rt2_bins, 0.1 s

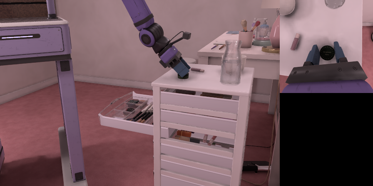R 524 689 265, 39 57 -72, 82 -57 0, 43. Camera 1372 211 504, -89 31 -32, 33 94 -3

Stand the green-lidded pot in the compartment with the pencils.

0 128 128 137 128 128 128 152
